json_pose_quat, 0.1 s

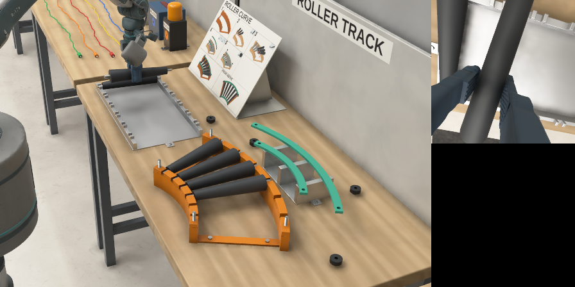R 671 212 945, -1 -1 -100, -31 -95 1, 35. Base. Camera -338 -1369 1838, 56 64 -52, 77 -64 3
{"arm": {"position": [0.671, 0.212, 0.945], "rotation": [0.005, 0.988, -0.157, -0.004], "gripper": 0.035}, "base": [0.000, 0.000, 0.000]}

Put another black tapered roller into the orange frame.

{"arm": {"position": [0.674, 0.158, 0.956], "rotation": [0.009, 0.960, -0.280, -0.013], "gripper": 0.019}}
